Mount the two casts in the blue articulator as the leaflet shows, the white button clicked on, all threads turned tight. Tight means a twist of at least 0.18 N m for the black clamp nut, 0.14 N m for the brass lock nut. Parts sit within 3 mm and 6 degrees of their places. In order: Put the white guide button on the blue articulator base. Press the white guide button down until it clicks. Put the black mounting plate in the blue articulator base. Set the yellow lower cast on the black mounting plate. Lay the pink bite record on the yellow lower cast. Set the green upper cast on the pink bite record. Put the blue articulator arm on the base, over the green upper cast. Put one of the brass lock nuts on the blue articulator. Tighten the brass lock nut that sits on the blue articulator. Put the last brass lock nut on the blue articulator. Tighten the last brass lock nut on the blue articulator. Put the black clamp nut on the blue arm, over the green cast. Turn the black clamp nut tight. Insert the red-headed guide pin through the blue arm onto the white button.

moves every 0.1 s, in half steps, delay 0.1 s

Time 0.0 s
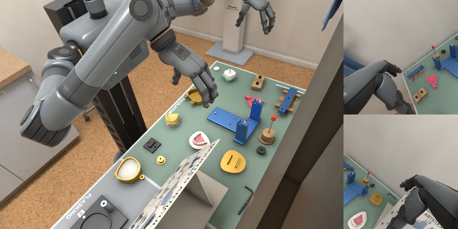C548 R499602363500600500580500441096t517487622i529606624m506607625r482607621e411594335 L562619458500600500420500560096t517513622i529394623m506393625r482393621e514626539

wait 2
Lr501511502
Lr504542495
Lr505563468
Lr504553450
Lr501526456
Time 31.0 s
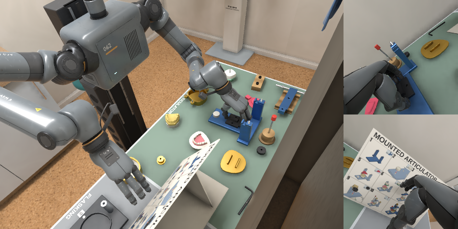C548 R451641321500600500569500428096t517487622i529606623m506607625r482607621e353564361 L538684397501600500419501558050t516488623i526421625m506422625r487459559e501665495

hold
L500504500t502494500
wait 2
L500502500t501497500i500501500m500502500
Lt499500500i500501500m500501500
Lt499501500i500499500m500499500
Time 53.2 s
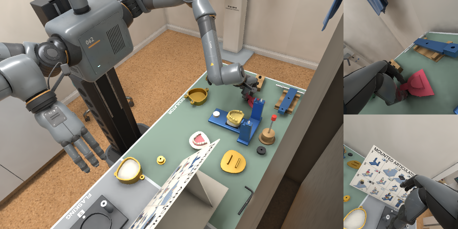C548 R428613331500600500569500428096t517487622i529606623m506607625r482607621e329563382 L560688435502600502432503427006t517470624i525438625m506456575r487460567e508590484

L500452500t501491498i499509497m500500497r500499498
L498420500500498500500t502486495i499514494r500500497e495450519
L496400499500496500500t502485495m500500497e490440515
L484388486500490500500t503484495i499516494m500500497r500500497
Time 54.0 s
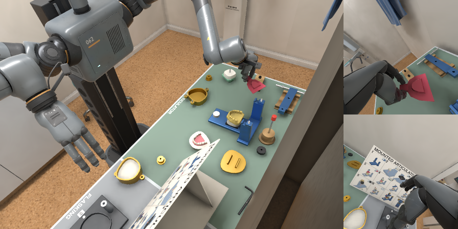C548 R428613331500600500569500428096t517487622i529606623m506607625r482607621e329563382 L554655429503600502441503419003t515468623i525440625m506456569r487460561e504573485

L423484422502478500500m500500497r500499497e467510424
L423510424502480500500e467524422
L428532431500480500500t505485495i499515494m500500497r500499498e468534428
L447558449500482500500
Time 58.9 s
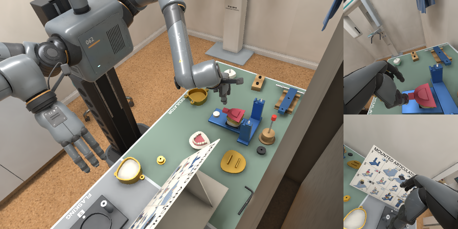C548 R428613331500600500569500428096t517487622i529606623m506607625r482607621e329563382 L529653404516599495477499403018t516478624i526430625m506456574r487459567e483570456

L500450500
L500474500
hold
hold
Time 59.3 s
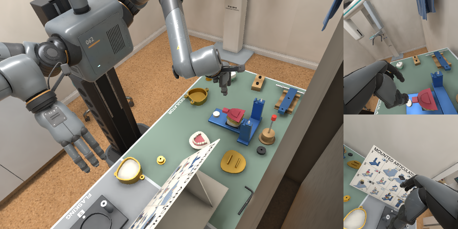C548 R428613331500600500569500428096t517487622i529606623m506607625r482607621e329563382 L529644404516599495477499403018t516478624i526430625m506456574r487459567e482565459

L500500500
hold
B508500500
B523500500
B538500500
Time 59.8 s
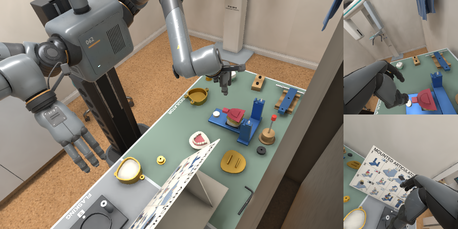C548 R429612331501600499569499427096t517487622i529606623m506607625r482607621e330563381 L530643404517598495477499403018t516478624i526430625m506456574r487459567e483565458

B546500500
B547500501
B538500500
B522500500
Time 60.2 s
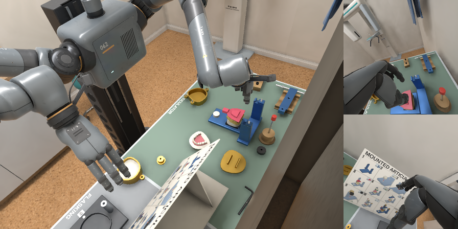C548 R447614317500600500569500428096t517487622i529606623m506607625r482607621e345563370 L548644391516599496477500403018t516478624i526430625m506456574r487459567e497565447

hold
hold
hold
hold
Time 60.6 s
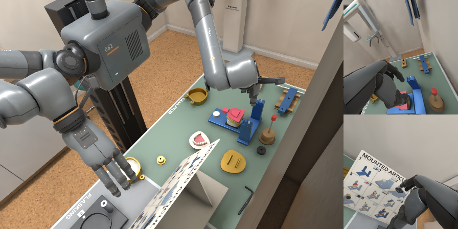C548 R448613317500600500569500428096t517487622i529606623m506607625r482607621e349563367 L549643390516599496477499403018t516478624i526430625m506456574r487459567e502564444

hold
hold
hold
hold
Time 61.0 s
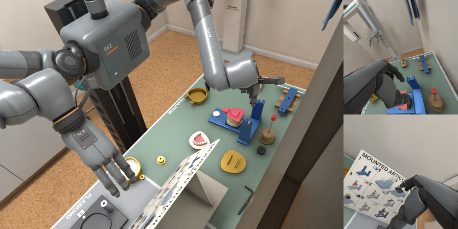C548 R449614315500600500569500427096t517487622i529606623m506607625r482607621e349563367 L550644389516599496477500403018t516478624i526430625m506456574r487459567e502565444

hold
hold
Li500499500m500500501
Lt500507501i501491502m500499510
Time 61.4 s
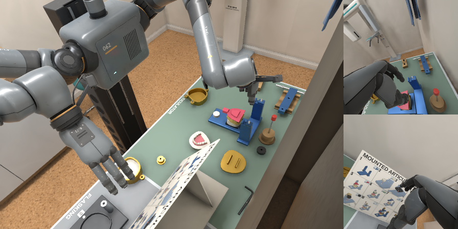C548 R448613317500600500569500427096t517487622i529606623m506607625r482607621e349563367 L549643390516599495477499403018t516478624i526430625m506456574r487459567e502565444

Lt500519502i502480502m500487532
Lt500529499i503471499m500459546
Lt501528497i503474496m500445537
Li502483496m500450518
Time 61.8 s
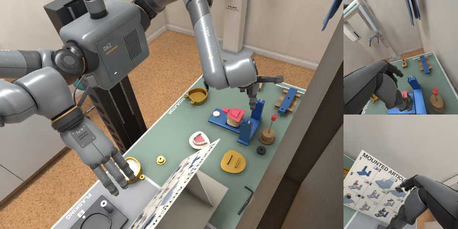C548 R448613316500600500569500428096t517487622i529606623m506607625r482607621e349563367 L549643389516599496477499403063t516499625i528405626m506434616r487459567e502565444

Lm500471503
Lm500487500
hold
L499500506500504500500t500490502i499509502m500506500
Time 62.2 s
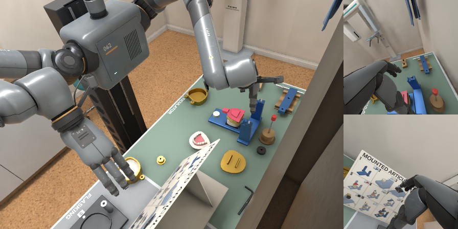C548 R449613316500600500569500428096t517487622i529606623m506607625r482607621e349563367 L549644389516599496477499403096t517512622i529394623m506394625r487459567e502565444

L500502518500514500500t500489502i499515502m500512500
L500502530500528500500i499515501m500512500
L498504545502542502500t500495500i500504500m500510500
L499504555502554502500t500497500i500503500m500505500
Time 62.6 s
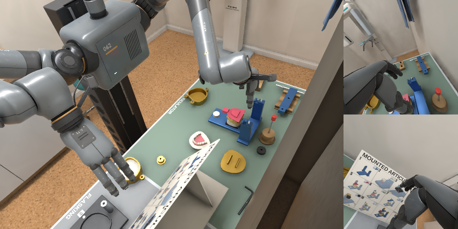C548 R448613316500600500569500428096t517487622i529606623m506607625r482607621e349563367 L549644394515599493462500407078t517502624i528409625m506405625r487459567e503560448

L500504557502560502500t499497500m500504500e500440573
L497506555502562502500i500501500m500501500e507454578
L497508551502564502500t500487500i500505500m500506499r500500498e532476599
L499508549504564501500t500498500i500501500m500501500r500501500e552502614
